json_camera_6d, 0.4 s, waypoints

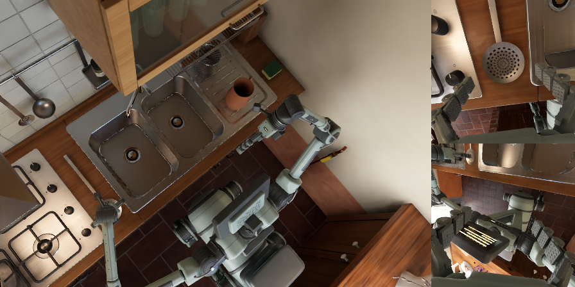R 118 6 1211, -52 49 70, 61 -35 71, 116. L -447 287 1400, -27 14 95, 72 -63 29, 116. Camera 1548, 18 -24 -95
{"right": {"position": [0.118, 0.006, 1.211], "rotation": [-0.597, -0.794, 0.117, 0.610, -0.355, 0.709], "gripper": 0.116}, "left": {"position": [-0.447, 0.287, 1.400], "rotation": [-0.641, -0.764, -0.070, 0.719, -0.631, 0.292], "gripper": 0.116}}

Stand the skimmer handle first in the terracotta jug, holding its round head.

{"right": {"position": [0.118, 0.006, 1.211], "rotation": [-0.597, -0.794, 0.117, 0.610, -0.354, 0.709], "gripper": 0.116}, "left": {"position": [-0.455, 0.291, 1.427], "rotation": [-0.642, -0.764, -0.067, 0.720, -0.630, 0.292], "gripper": 0.116}}
